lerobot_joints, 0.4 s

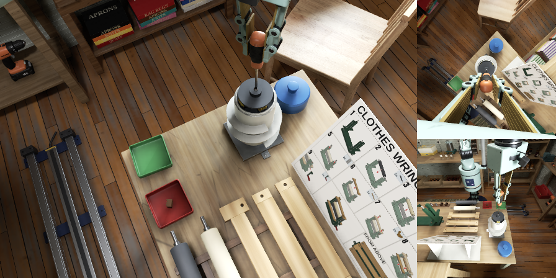R joints -23 38 74 0 68 166, 849 349 429, 0 0 -100, 60 -80 0, 31. Torso joints 152. Camera 599 -61 1034, 10 40 -91, 90 -42 -8
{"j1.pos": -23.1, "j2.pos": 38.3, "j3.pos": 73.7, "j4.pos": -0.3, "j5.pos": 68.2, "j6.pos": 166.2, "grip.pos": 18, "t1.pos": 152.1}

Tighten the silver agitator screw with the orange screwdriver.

{"j1.pos": -23.1, "j2.pos": 38.0, "j3.pos": 73.9, "j4.pos": -0.1, "j5.pos": 68.0, "j6.pos": 166.0, "grip.pos": 0, "t1.pos": 152.0}
